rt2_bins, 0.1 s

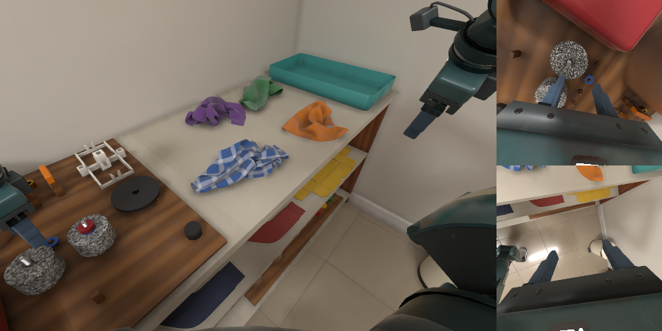R 293 -486 1125, 30 -32 -90, 28 -87 40, 84. L 501 211 955, 2 5 -100, 80 59 5, 52. Base. Camera 104 -38 1329, 67 -34 -66, -46 -89 0

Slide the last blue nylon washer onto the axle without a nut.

0 128 128 128 128 128 128 60 136 129 120 123 128 153 157 128 128 128
